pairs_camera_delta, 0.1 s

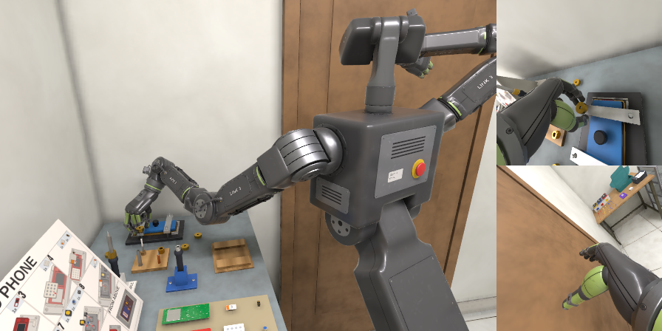R 548 -359 1014, 8 -17 98, 98 20 -4, 96, tips 15 -12 123, 21 106 124, 4 106 125, -13 107 122, -28 104 102. L -377 215 1024, 3 95 31, 73 -23 65, 27, tips 15 -26 124, 24 -68 126, 6 -68 125, -10 -40 66, -21 -39 59. Base. Camera 578, -2 -95 -32

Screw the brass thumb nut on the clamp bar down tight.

R: position x=+0 y=+0 z=+0 rotation rx=+0.0 ry=+0.0 rz=-0.1 | L: position x=+1 y=+0 z=+0 rotation rx=-0.2 ry=-5.7 rz=-1.9 grip=-9 thumb thumb_x=+0 thumb_y=-4 thumb_z=+0 index index_x=+0 index_y=+6 index_z=+0 middle middle_x=+0 middle_y=+5 middle_z=+0 ring ring_x=+0 ring_y=+0 ring_z=-1 little little_x=+0 little_y=+0 little_z=+0 | base forward=+0 left=+0 turn_left=+0.0
